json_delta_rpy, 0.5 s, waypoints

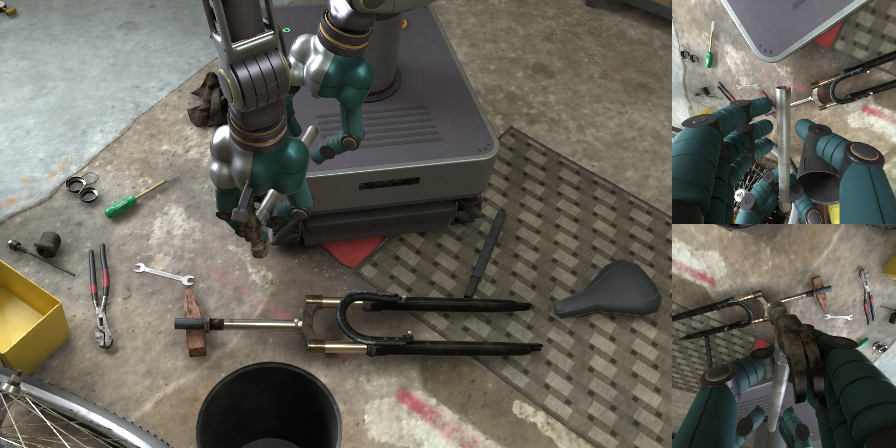R 554 -310 442, -14 6 -99, -40 -92 1, 0, tips 0 -12 229, 37 -2 231, 0 10 236, -37 -2 232. L 411 -217 466, -3 -22 -98, 53 82 -20, 34, tips 0 32 231, 37 -30 234, 0 -30 234, -37 -31 234. Camera 1372 -420 1402, -62 18 -76, 20 98 7

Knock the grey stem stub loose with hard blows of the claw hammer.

{"right": {"position": {"x": 0.3, "y": -0.5, "z": 2.1}, "thumb": {"thumb_x": 0.0, "thumb_y": 11.1, "thumb_z": -4.9}, "index": {"index_x": 0.0, "index_y": -2.7, "index_z": -1.1}, "middle": {"middle_x": 0.0, "middle_y": -14.3, "middle_z": -5.4}, "ring": {"ring_x": 0.0, "ring_y": -3.6, "ring_z": -1.6}}, "left": {"position": {"x": -0.5, "y": 0.2, "z": -2.6}, "rotation": {"roll": -0.3, "pitch": 0.0, "yaw": 0.0}, "grip": 0.15, "thumb": {"thumb_x": 0.0, "thumb_y": -2.7, "thumb_z": 0.7}, "index": {"index_x": 0.0, "index_y": 3.4, "index_z": 0.3}, "middle": {"middle_x": 0.0, "middle_y": 3.1, "middle_z": 0.4}, "ring": {"ring_x": 0.0, "ring_y": 3.5, "ring_z": 0.3}}}
